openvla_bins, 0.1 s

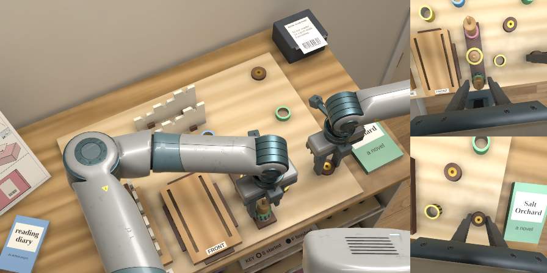R 312 75 1381, 5 50 87, 91 -39 17, 42. L 138 164 1277, 5 49 87, 90 -39 17, 54. Base. Camera 1279, -5 -49 -87

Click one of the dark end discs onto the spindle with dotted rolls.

128 128 128 128 128 128 54 122 117 116 128 128 128 108 128 128 128
